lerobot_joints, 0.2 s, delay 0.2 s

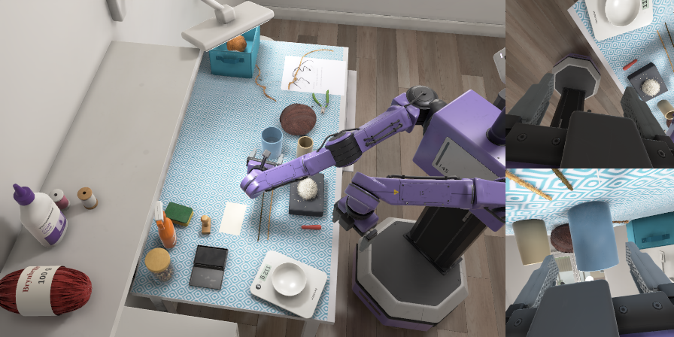R joints 89 2 -39 51 20 -101 -19, 432 -551 87, -72 -56 -41, 61 -79 1, 94. L joints 136 -15 41 50 15 -106 74, 538 -56 386, 0 0 -100, 0 -100 0, 94. Torso joints 721. Camera 1051 233 1488, -32 -46 -83, -80 59 -2
{"right_j1.pos": 88.6, "right_j2.pos": 1.9, "right_j3.pos": -39.1, "right_j4.pos": 51.1, "right_j5.pos": 20.5, "right_j6.pos": -100.8, "right_j7.pos": -19.2, "right_grip.pos": 100, "left_j1.pos": 136.3, "left_j2.pos": -14.6, "left_j3.pos": 41.0, "left_j4.pos": 49.9, "left_j5.pos": 15.3, "left_j6.pos": -106.4, "left_j7.pos": 74.2, "left_grip.pos": 100, "t1.pos": 720.8}

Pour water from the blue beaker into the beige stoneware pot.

{"right_j1.pos": 87.4, "right_j2.pos": 0.8, "right_j3.pos": -42.0, "right_j4.pos": 53.1, "right_j5.pos": 19.6, "right_j6.pos": -97.5, "right_j7.pos": -22.4, "right_grip.pos": 100, "left_j1.pos": 136.3, "left_j2.pos": -14.6, "left_j3.pos": 41.1, "left_j4.pos": 49.5, "left_j5.pos": 15.6, "left_j6.pos": -106.9, "left_j7.pos": 74.4, "left_grip.pos": 100, "t1.pos": 718.5}
